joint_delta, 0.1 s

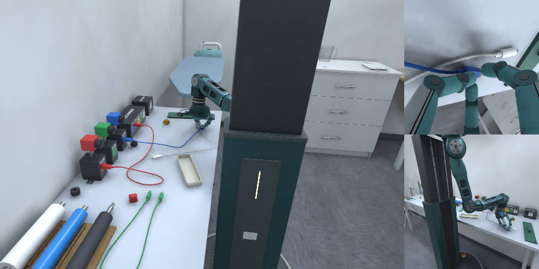R joints -45 5 99 9 -109 60, 365 223 22, 49 -10 -87, 84 -19 50, 12, tips 0 -1 149, 20 12 153, -15 9 152. Torso joints 730. Base. Camera -884 119 596, 89 7 -45, 10 -99 4

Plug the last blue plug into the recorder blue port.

R496497484500518500503t500495505i500500500m501500500
